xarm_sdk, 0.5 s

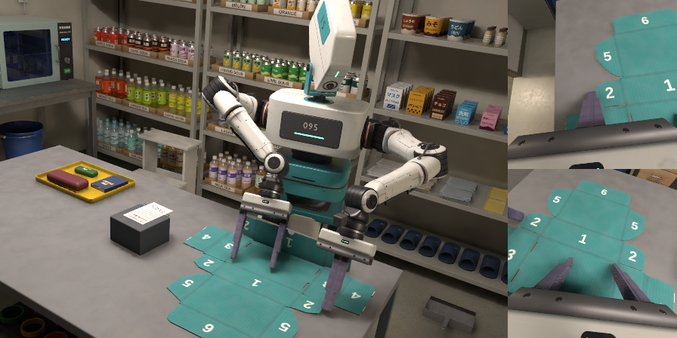R 606 -9 19, 56 2 -83, 3 -100 0, 95. L 708 212 19, 48 -8 -87, -17 -99 -1, 0. Base. Camera 1672 303 718, -89 -28 -37, -34 94 9
right.set_servo_cartesian([605.8, -9.1, 19.3, 180.0, -33.8, 1.9])
right.set_gripper_position(628)
left.set_servo_cartesian([707.9, 211.9, 19.2, -179.6, -29.0, -10.1])
left.set_gripper_position(0)
base.move(0.0, 0.0, 0.0)

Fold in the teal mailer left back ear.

right.set_servo_cartesian([605.9, -9.9, 5.5, 179.9, -32.9, 2.3])
right.set_gripper_position(630)
left.set_servo_cartesian([708.8, 206.2, 35.5, -193.5, -28.3, -3.7])
base.move(0.0, -0.1, 0.0)
